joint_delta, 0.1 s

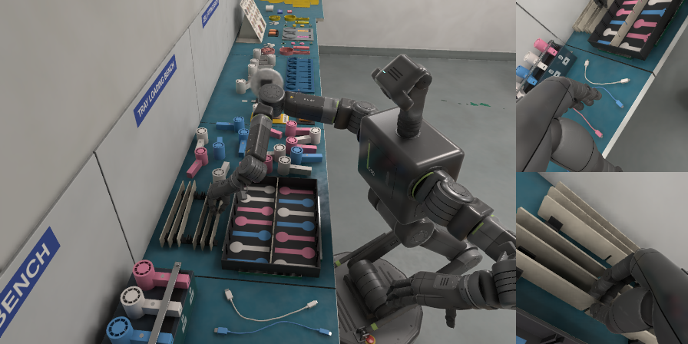R joints 106 32 -110 98 51 -75 99, 600 -161 827, 8 -3 -100, 92 -38 9, 0, tips 15 41 124, 26 53 126, 7 54 125, -10 40 63, -21 39 56. L joints 114 107 -70 112 125 -95 -36, 277 440 1030, 0 0 -100, -62 78 0, 96, tips 15 12 123, 21 -106 124, 4 -106 125, -13 -107 122, -28 -104 102. Torso joints 196. Base. Camera 726 725 1736, -23 -74 -64, -96 29 0

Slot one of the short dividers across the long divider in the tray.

R510503507503510494490500t503525489i495487494m499490494r500500498l501501498 B500500500
